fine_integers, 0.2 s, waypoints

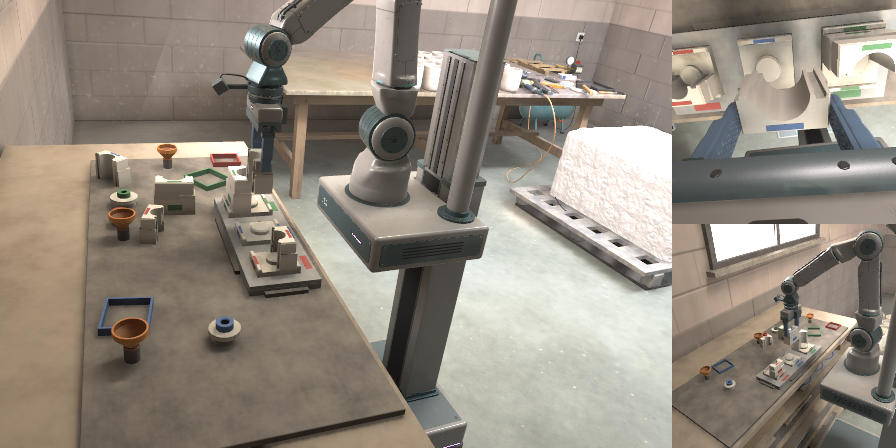R 390 87 199, 1 0 -100, -5 -100 0, 75. Base. Camera 698 1131 614, -38 -81 -45, -92 38 10
39000,8679,19912,31397,-732,203,7525,0,0,0

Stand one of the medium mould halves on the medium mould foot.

37437,11245,15503,31490,-662,106,6438,-1,0,-5
